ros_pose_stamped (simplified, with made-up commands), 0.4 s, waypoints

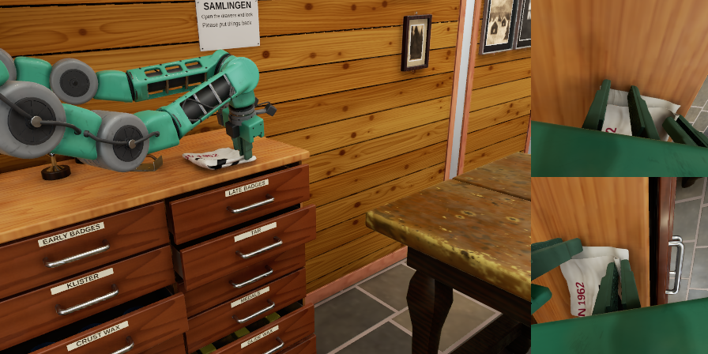R 643 2 959, 22 27 -94, 4 -96 -26, 8. L 690 88 952, 14 -3 -99, -20 -98 0, 29. Base. Camera -17 -904 1309, 59 73 -34, 77 -64 -5
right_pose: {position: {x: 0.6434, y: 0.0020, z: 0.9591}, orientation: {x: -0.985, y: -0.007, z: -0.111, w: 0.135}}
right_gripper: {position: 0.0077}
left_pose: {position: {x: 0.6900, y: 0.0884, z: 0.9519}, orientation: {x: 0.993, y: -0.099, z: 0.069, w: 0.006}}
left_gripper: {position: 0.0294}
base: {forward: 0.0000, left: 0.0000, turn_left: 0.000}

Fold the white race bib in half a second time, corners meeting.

right_pose: {position: {x: 0.6434, y: 0.0021, z: 0.9640}, orientation: {x: -0.984, y: -0.007, z: -0.112, w: 0.135}}
right_gripper: {position: 0.0003}
left_pose: {position: {x: 0.6898, y: 0.0887, z: 0.9510}, orientation: {x: 0.993, y: -0.099, z: 0.069, w: 0.006}}
left_gripper: {position: 0.0295}
